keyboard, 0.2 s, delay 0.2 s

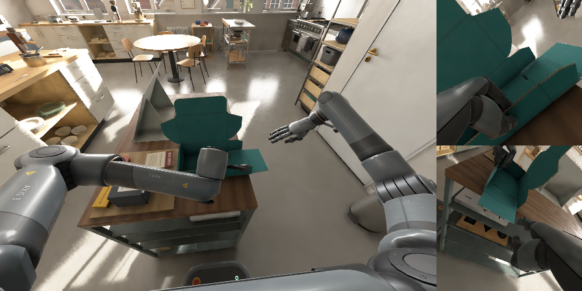R 355 498 485, 7 100 -2, -99 8 15, 49, tips 28 82 94, 33 142 96, 6 153 101, -22 144 97. L -7 489 326, 0 100 -1, 8 -1 -100, 0, tips 17 -40 123, 24 -54 124, 6 -54 124, -13 -53 121. Base. Camera 1411, 0 72 69, 100 0 0

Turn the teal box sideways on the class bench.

R> x1 L> f1
